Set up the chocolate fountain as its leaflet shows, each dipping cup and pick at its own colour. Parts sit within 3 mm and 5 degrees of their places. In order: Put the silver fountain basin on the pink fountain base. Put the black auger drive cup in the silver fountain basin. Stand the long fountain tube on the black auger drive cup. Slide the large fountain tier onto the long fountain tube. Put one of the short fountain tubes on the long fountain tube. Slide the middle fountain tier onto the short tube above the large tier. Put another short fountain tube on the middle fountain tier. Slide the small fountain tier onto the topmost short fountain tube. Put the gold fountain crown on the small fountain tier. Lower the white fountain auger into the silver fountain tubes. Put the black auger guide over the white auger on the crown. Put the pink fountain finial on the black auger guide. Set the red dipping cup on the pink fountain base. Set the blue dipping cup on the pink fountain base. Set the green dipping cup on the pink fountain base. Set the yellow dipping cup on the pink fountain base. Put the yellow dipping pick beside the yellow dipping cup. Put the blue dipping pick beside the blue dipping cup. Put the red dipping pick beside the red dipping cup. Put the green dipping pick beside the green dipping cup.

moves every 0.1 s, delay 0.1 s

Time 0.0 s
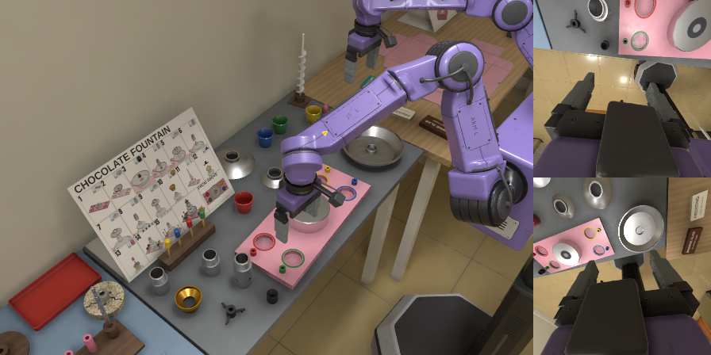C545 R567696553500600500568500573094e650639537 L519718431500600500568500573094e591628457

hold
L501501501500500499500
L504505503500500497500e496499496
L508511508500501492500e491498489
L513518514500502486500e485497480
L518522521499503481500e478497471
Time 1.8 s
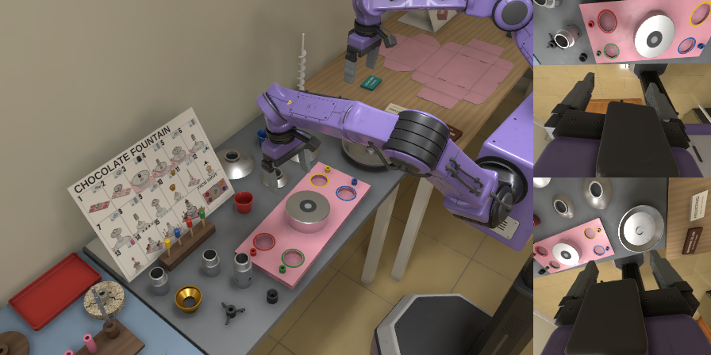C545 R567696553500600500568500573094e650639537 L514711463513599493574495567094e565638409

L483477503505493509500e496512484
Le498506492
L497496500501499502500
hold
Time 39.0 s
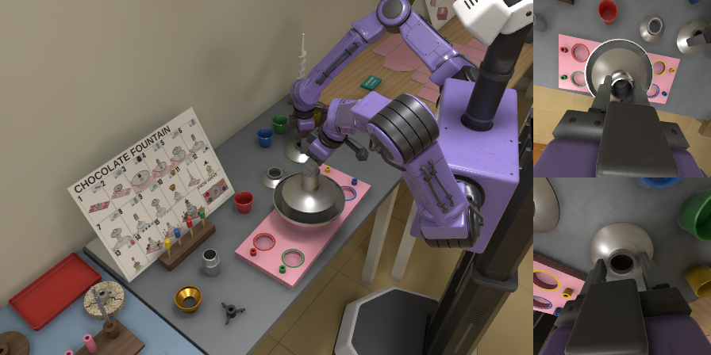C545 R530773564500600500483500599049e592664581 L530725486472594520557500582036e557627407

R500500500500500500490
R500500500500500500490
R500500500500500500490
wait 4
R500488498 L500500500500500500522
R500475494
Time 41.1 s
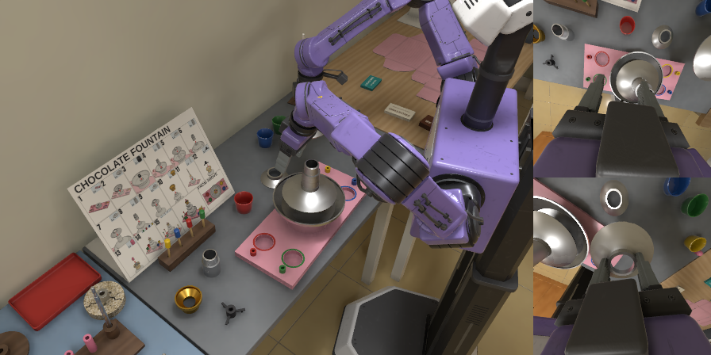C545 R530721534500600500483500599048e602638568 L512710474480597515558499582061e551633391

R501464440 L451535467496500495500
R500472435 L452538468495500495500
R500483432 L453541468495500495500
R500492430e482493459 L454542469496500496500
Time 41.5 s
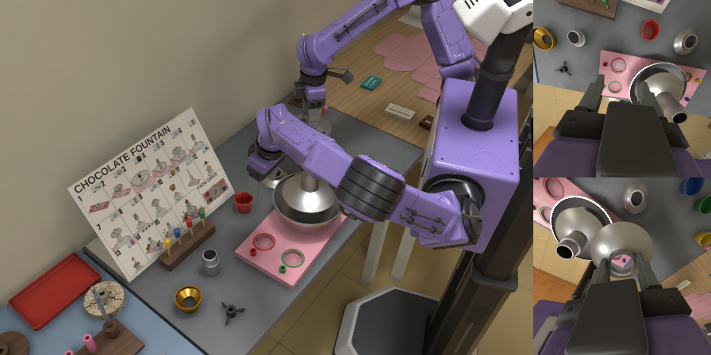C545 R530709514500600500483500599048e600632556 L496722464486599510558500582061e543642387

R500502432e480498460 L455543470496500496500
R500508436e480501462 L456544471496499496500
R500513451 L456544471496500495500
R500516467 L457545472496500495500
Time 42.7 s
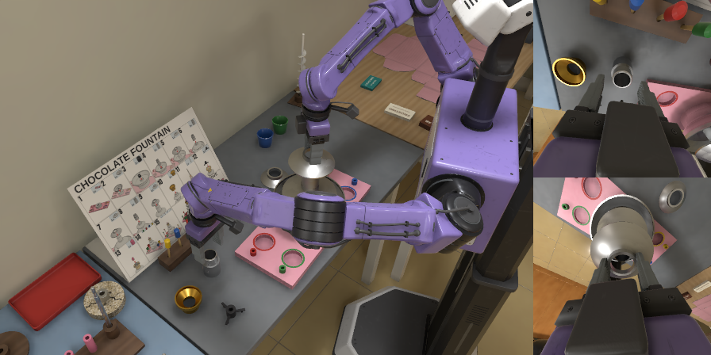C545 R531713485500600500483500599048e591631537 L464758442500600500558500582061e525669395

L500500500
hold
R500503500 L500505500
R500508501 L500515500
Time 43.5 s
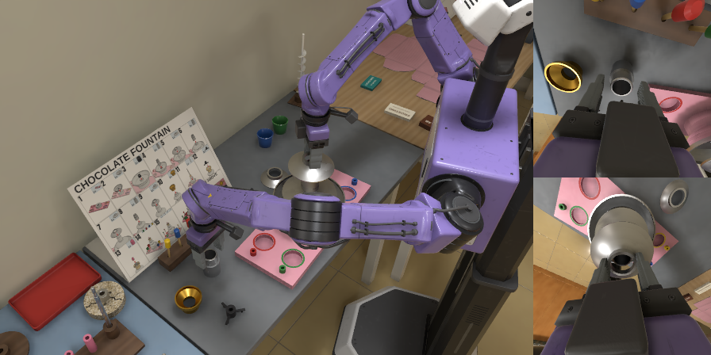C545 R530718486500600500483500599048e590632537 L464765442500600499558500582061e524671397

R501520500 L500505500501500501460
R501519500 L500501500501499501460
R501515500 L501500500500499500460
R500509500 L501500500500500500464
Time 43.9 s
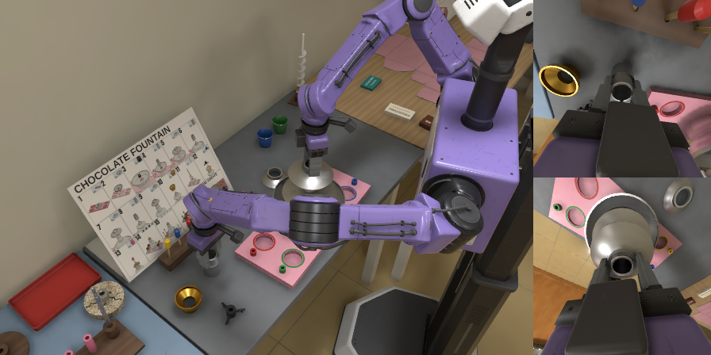C545 R531725486500600500483500599048e588633536 L464767442500600500557500582036e523673397

R500504500
hold
hold
hold
hold
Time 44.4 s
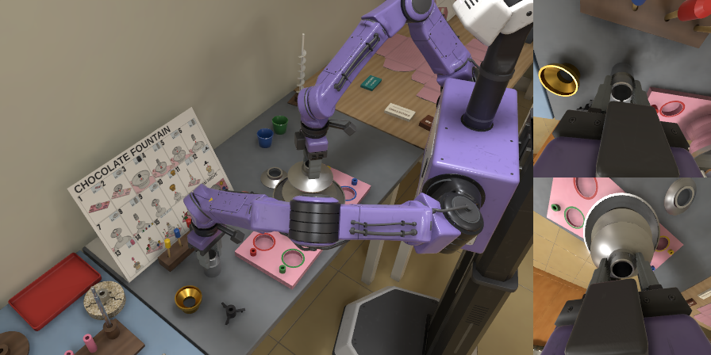C545 R530726486500600500483500599048e587634535 L464767442500600500558500582036e523673397

R500501500500500500522
hold
hold
hold
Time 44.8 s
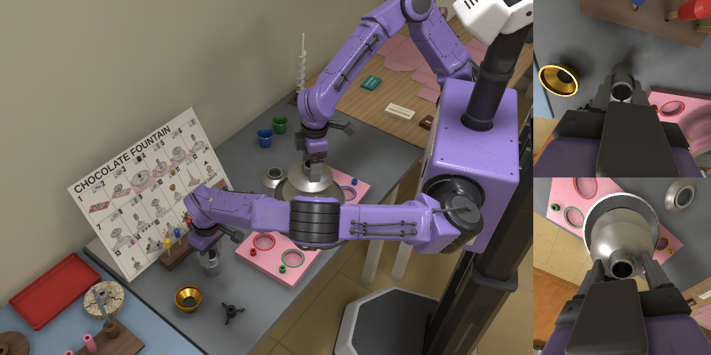C545 R530727486500600500483500599070e587634535 L464767442500600500558500582036e523673397

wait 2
R500493500e502499504 L501494500
R500480500e506496506 L503483502
R500463500 L510469506
R501446501 L520458513e510473492
R501435502500500500503 L530451519e513468491
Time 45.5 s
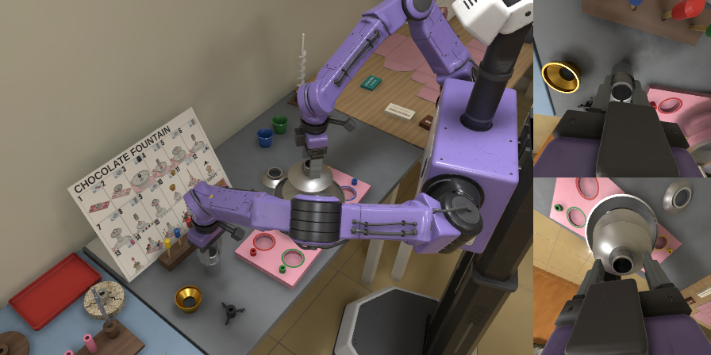C545 R530721486500600500483500599070e588633536 L465763443500600500558500582036e524670396

R500429503 L535448523e515467493
R497428506 L538448524e516466495
R494428511 L538449525e517467498
R489445522 L539449525e518468500
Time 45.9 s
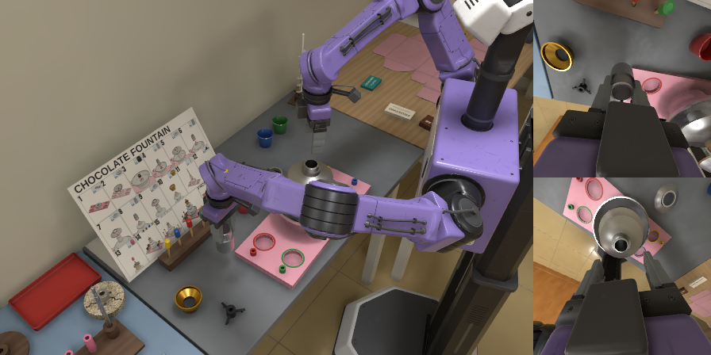C545 R530699487500600500483500599073e595629538 L475747450499600500558500582036e529659393

R483473535 L539449526e519469502
R478506544 L540449526e519470503
R477534545 L540450527e520471505
R479551541 L540451527e520472507
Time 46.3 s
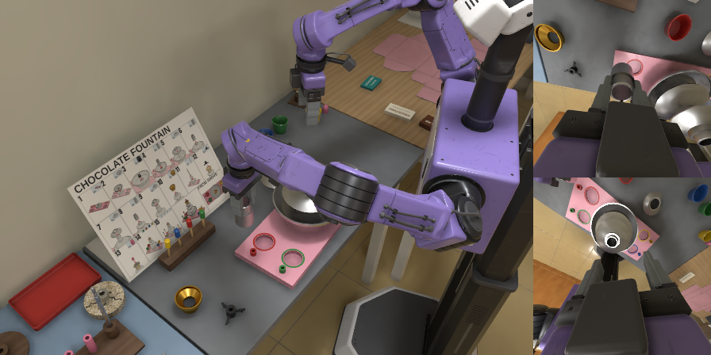C545 R525687496500600500483500599073e596629541 L488730458499600500558500582036e535649393

R482561536 L541452527e521474509
R484563533 L543454528e521475510
R485565531 L546456529
R485566530 L548461531
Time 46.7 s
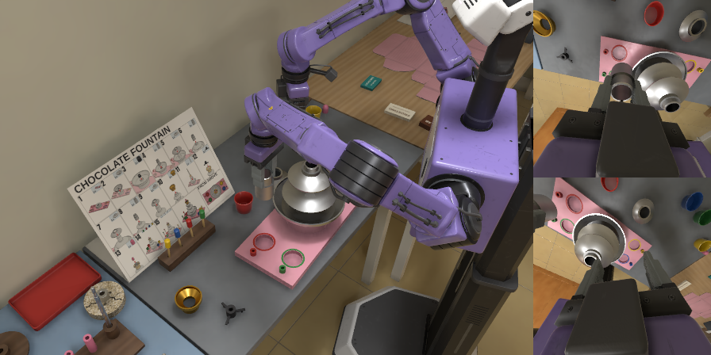C545 R518705509501600500483500599073e590635548 L501714467499600500558500582036e542640396

R486567529e480526516 L550467533
R486567528e480529515 L552479534
R486567527e479531514 L552492534
R487568526e479533510 L545505529
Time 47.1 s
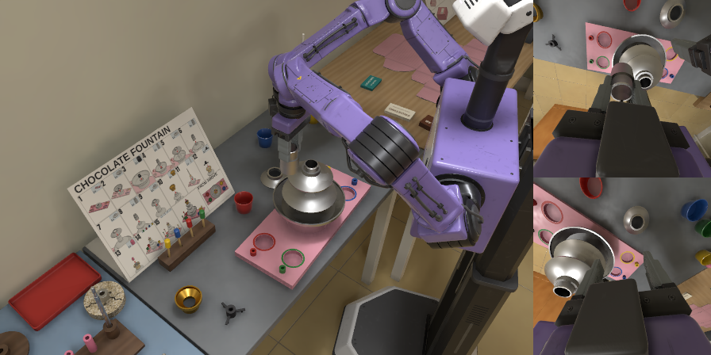C545 R513726518501600500483500599073e584643553 L517703477499600500558500582036e550632401

R487569524e479534508 L532514520
R489570521e480536506 L518515511
R490569517e480537503 L508511505
R493562513e483534501
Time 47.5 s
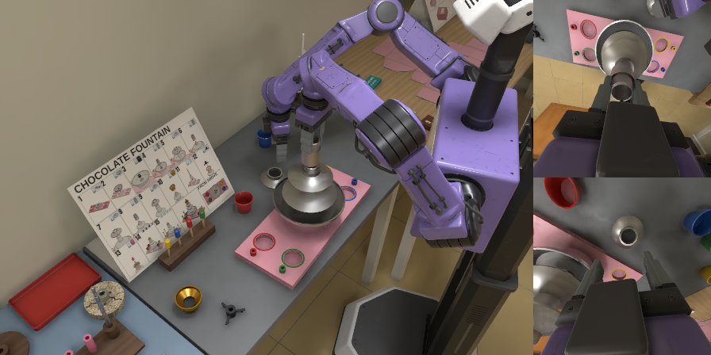C545 R509749527501600500483500599073e576655556 L530706485499600500558501582036e552629407

R496549508e487528500 L501501500
R498532504
R500517501
R500507500
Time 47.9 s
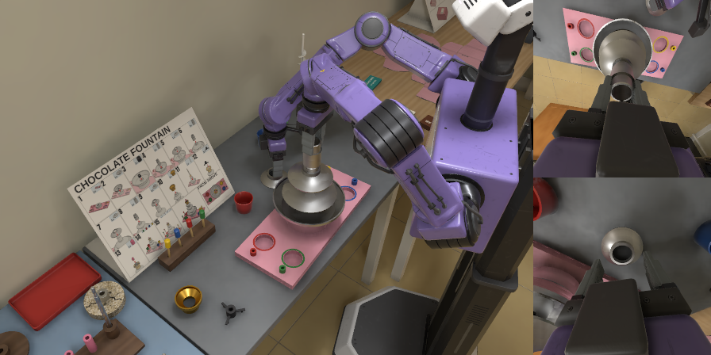C545 R507767530501600500483500599073e571665557 L530707486500600500558500582036e552630407

R500502499500500501500
hold
hold
R500506500 L500504500
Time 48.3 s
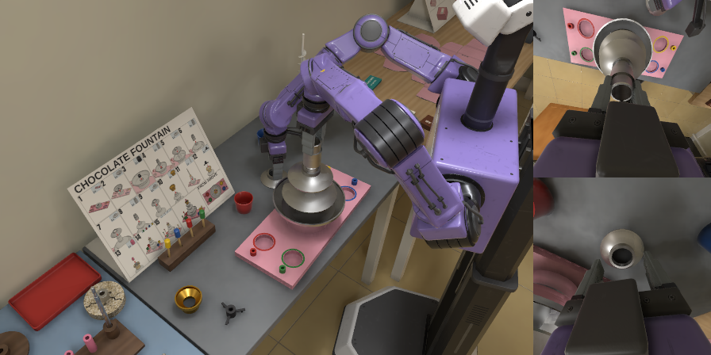C545 R507769530500600500483500599073e571666556 L530707486500600500558500582036e552630407

R500512500 L500508500
R500516500 L500513500
R500515500 L500514500
R500510500 L500511500
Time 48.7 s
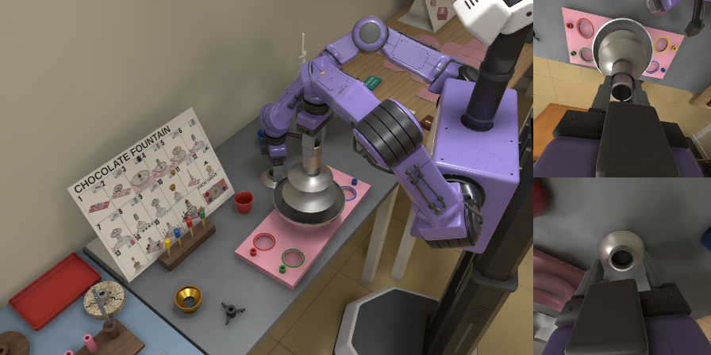C545 R507772530500600500483500599073e570667556 L530709486500600500558500582036e551630408

hold
hold
hold
R500500499500500500460
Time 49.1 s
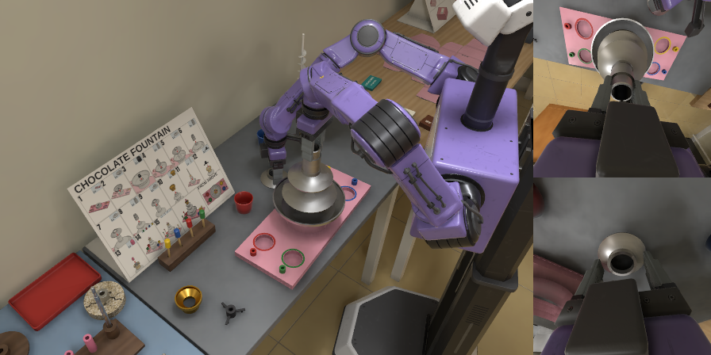C545 R507774530500600500483500599073e569669556 L530712486500600500558500582036e551631408

R500500500500500500460
R500500500500500500460
R500500500500500500490
R500500500500500500490
R500500500500500500490
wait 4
R500488500 L500500500500500500522
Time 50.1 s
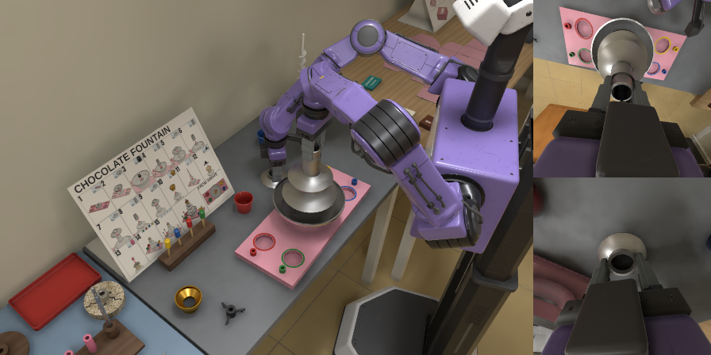C545 R507774530500600500483500599049e569669555 L530712486500600500558500582036e551631408

R500475500
R500456500e512475505
R501444499e516470506 L501498500
R501435497e519467505 L501488500
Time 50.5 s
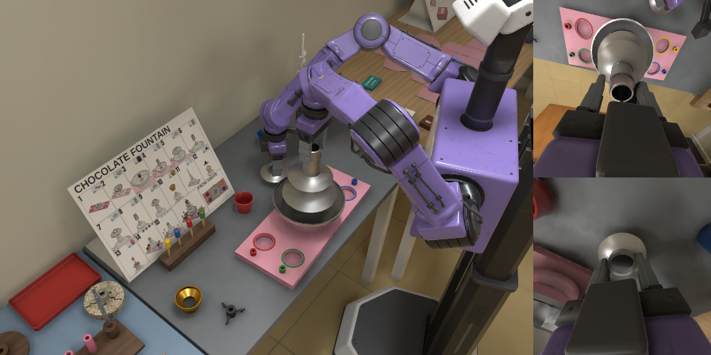C545 R507766530500600500483500599049e571665556 L530712486500600500558500582058e551631408

R502432496e520467502 L500476499
R503431493e520468500 L496463496
R505431491e520469498 L489456490500500500531
R507432487e520470495 L477461478
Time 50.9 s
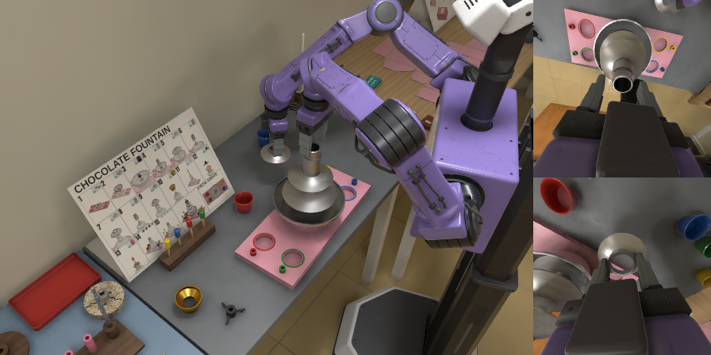C545 R508743529499600500483500599049e577654557 L530704485500600500558500582061e552630407

R508433485e519471493 L464471467
R510435480e519472490 L455488459e490511470
R512436476e518474488 L450501456e486515470
R515439471e518475485 L450515456e484519472
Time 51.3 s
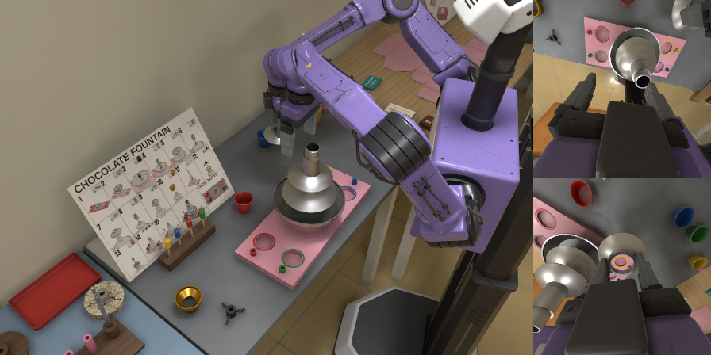C545 R511721524499600500483500599049e584644556 L518695475500600501558500582089e553630399

R517442466e517476483 L452523457e484520475
R521447461e516477480 L455531459e484521477
R523453456e515479477 L456535460e484523479
R526465449e514481476 L458540461e483524481
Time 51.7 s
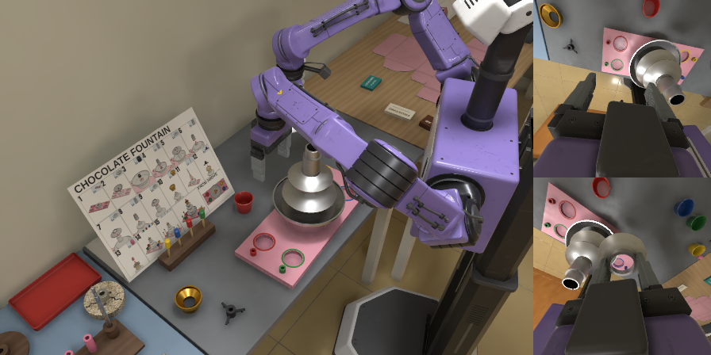C545 R516702513499600500483500599049e590636550 L502702461500600500558500582089e547637390

R528476444e512484474 L459542463e484525483
R530491443e509487474 L460544464e484526485
R528502446e506490476 L461546465e484527488
R522512459 L462546466e484527490
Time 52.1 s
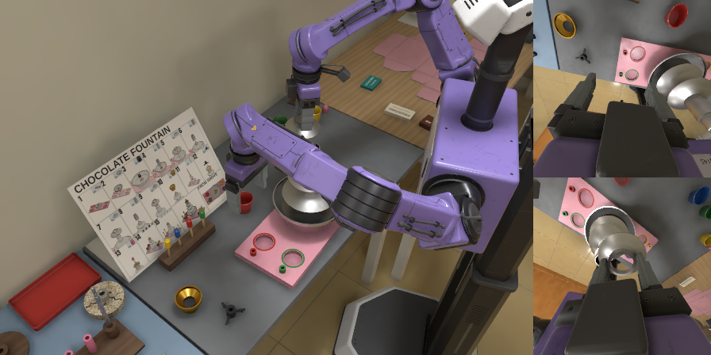C545 R526695495500600500483500599049e595630542 L489716448500600500558500582089e542645385

R514516473 L462547466e485527492
R507513488 L461547466e485528494
R503507495 L461547466e485529496
L461547466e484529499
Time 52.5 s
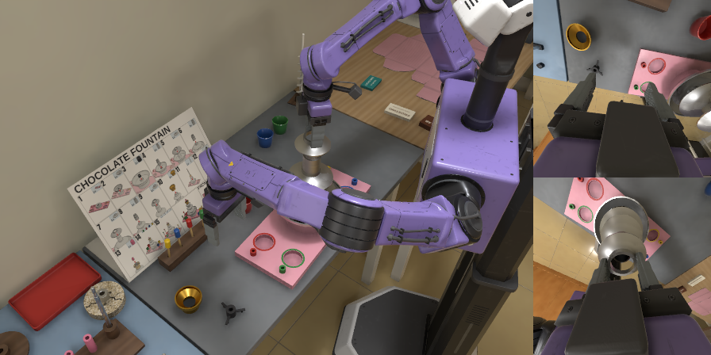C545 R530700486500600500483500599049e595629537 L476732436501600500558500582089e536654382

L462547466e484530502
L463547467e484531505
L463548468e484533508
L465548470e484535510
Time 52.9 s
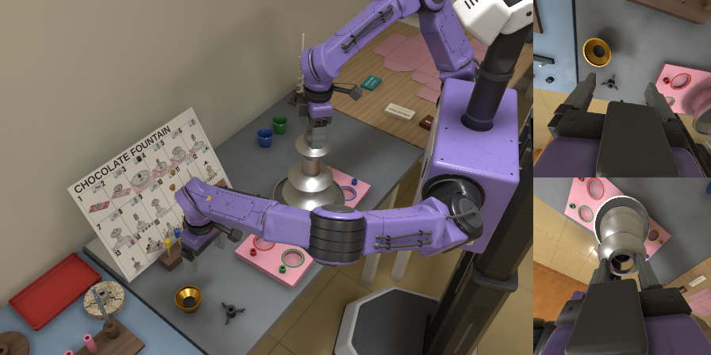C545 R531700485500600500483500599049e595628537 L463747425501600500558499582089e531664382

L468547473
R500500501 L476541480
L484532487
L492519494
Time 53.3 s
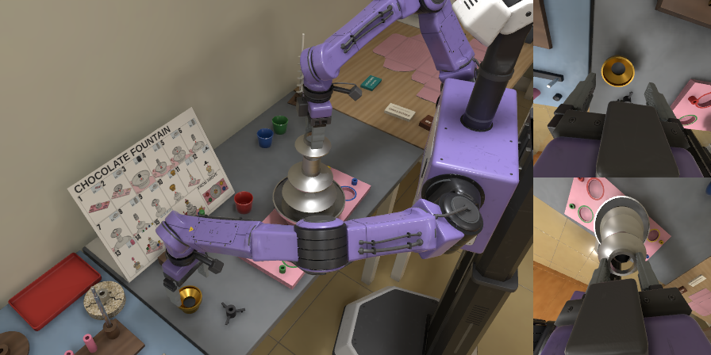C545 R530700486500600500483500599049e595629537 L454762416501600500558499582089e526675386

hold
hold
hold
L500500501
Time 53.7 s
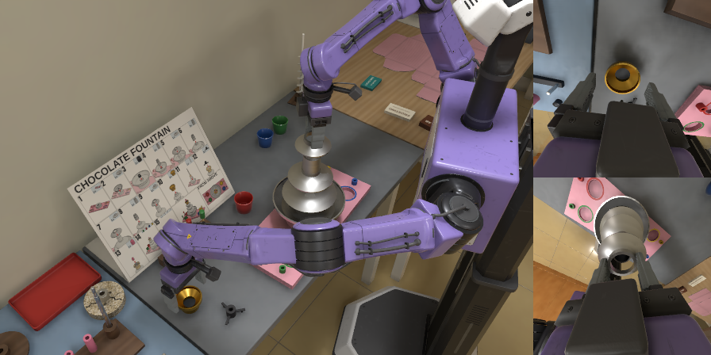C545 R531700486500600500483500599049e595629537 L452766415500600500558500582089e525679387

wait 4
L500500501
hold
hold
R500505500 L500507500
R501511500 L501515500
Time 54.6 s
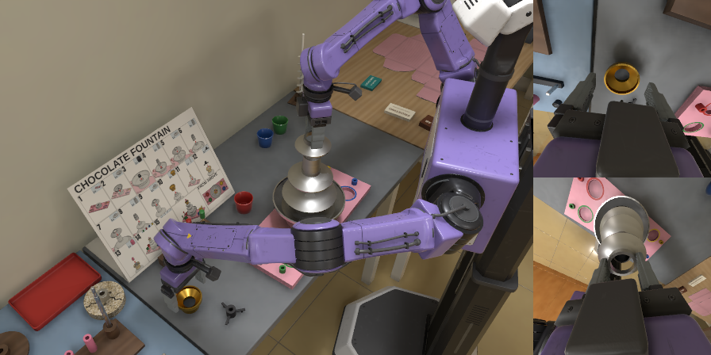C545 R530700486500600500483500599049e595629537 L452766415500600500558500582089e525679387

R501516500 L501520500
R500518500 L500519501
R500519500 L500513500
R500519500 L500506500500499500460
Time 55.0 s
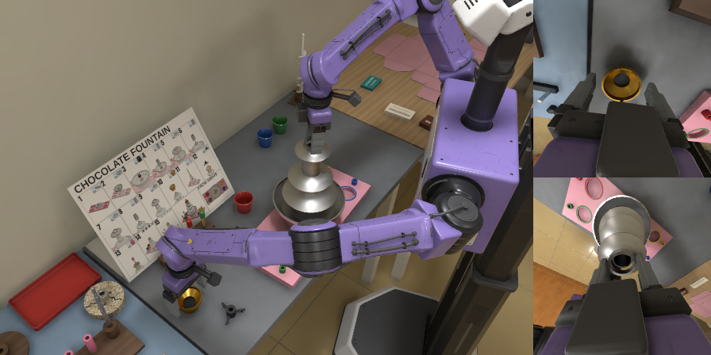C545 R531705486500600500483500599049e594629537 L452772415500600500558500582089e524681389

R501518500 L500502500500500500460
R501516500 L501500500500500500460
R501511500 L500500500500500500490
L500500500500500500490
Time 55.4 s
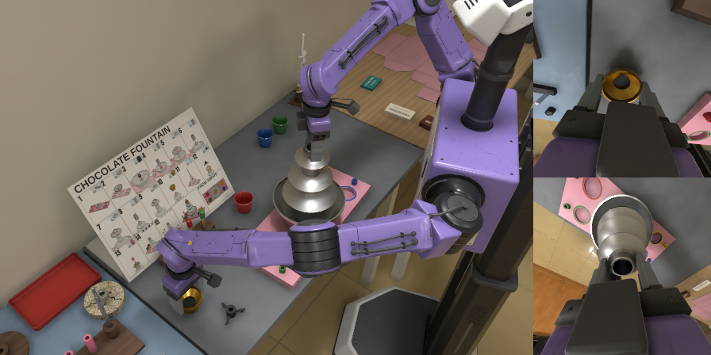C545 R531711486500600500483500599049e592630537 L452773415500600500558500582064e524682389

L500500500500500500490
hold
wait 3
R500501500500500500521 L503488502
L506475506
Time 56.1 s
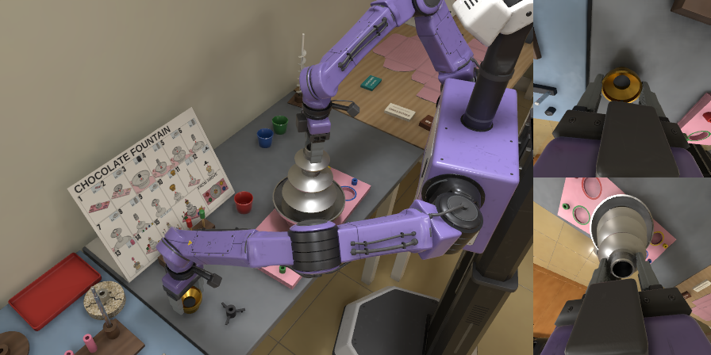C545 R531712486500600500483500599049e592630537 L452773415500600500558500582064e524682389

L515460514e508473487
R501497501 L525452522e512467484
R501487501 L533448529
R500474501500500501500 L536447532
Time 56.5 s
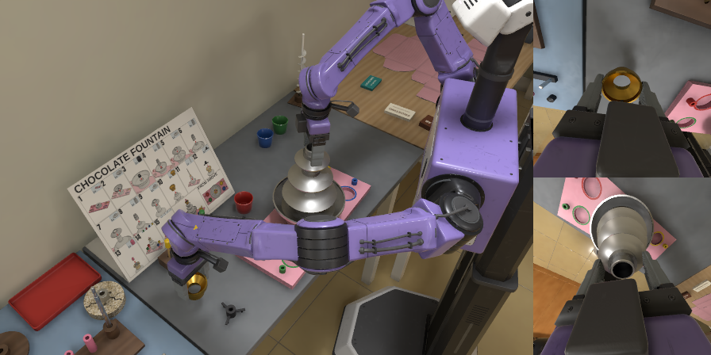C545 R531712486500600500483500599070e592630537 L457760420499600500557500582064e526675385

R500456500500500502500e513492503 L537447533
R499443500499500503466e516490503 L538448533
R500434499499500504500e518490501 L539448533
R499431500499500504500e518490497 L539448534
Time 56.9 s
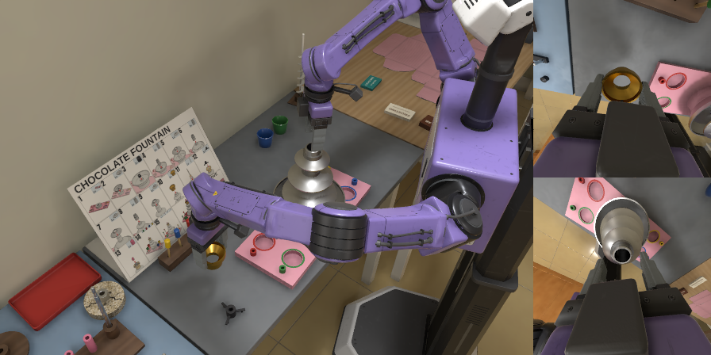C545 R530697486498600500483500599046e595628537 L469743431499600500558500582064e532662382

R500430501500500504500e516491495 L538448534
R499430502500500504500 L538448534
R499431506500500504500 L538449534
R499432512499500504500 L539449534e516472510
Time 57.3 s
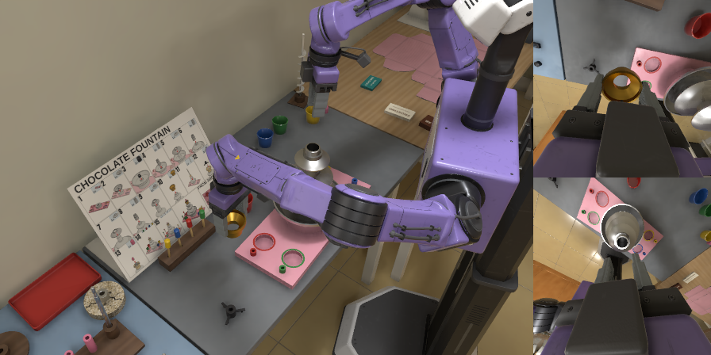C545 R530674486493600499483500599036e601625536 L482726442499600500558500582064e537652382

R500435521499500503500 L539449535e516474512
R500439531499500504500 L540450536e517474514
R500451544500500504500 L541452538e517474518
R500464556500500504500 L542455539e518474520
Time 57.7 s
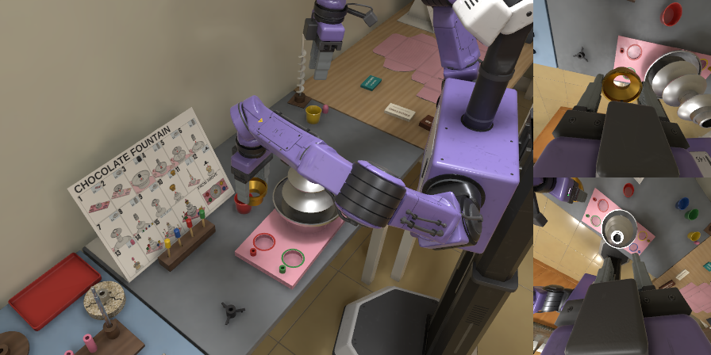C545 R530653493488599498483500599036e604623535 L495710453499600500558500582064e543643386

R501480564500500504500 L545459540e518476522
R501492569500500504500 L547464542e518477524
R501503570500500504500 L549472545e517479527
R501510570500500504500 L551481546e516481529
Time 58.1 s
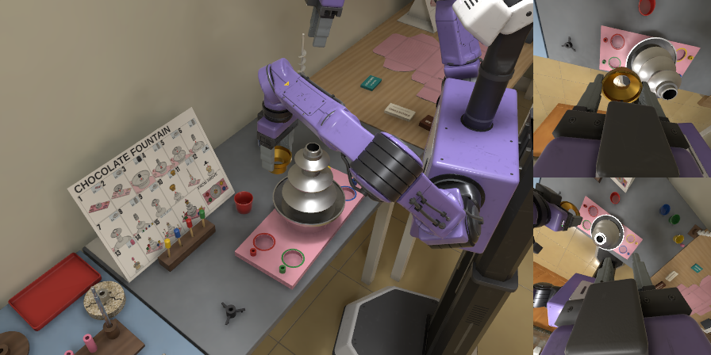C545 R530646514483599497483500598036e609623545 L509696467499600500557500582064e549635392

R501515569499500504500 L551493546e514485531
R501519567499501504500 L548503543e511489530
R501522566 L538512534e506494524
R501524565500500503500 L525516523
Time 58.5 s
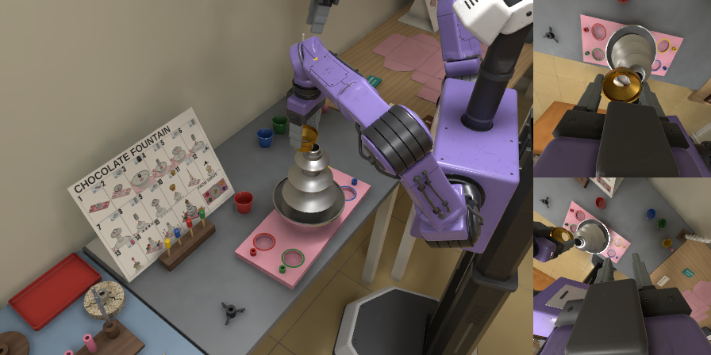C545 R530651537479598496483501599036e615628560 L526694482500600500557501582064e554629402

R500526564500500504500e515525540 L513513511
R500528563500500504500e515528539
R500530562500500504500
R501531563500500504500
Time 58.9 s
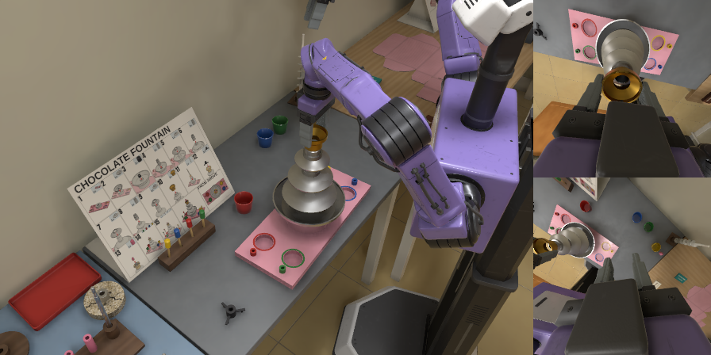C545 R530660558475597495483500599036e620636574 L530698486500600500558500582064e554628407

R501532562500500504500
R501532562500500504500 L500500500
R501532562500500504500e510531524
R501531562500501504500e509531522
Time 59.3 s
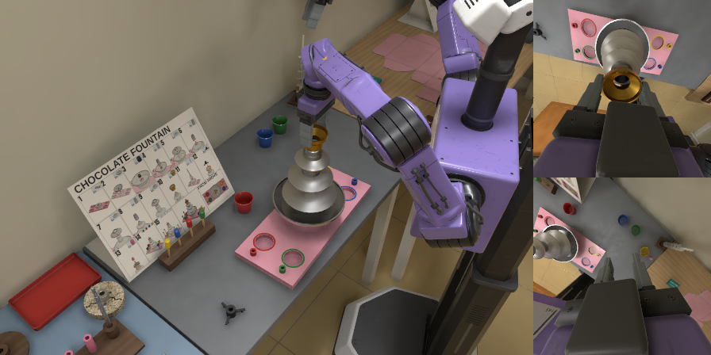C545 R530670579470595495483500598036e625645584 L530698486500600500558500582064e554628407

R501531562500501504500
R501531562500501504500
R501532562500500504500
R501532562500500504500
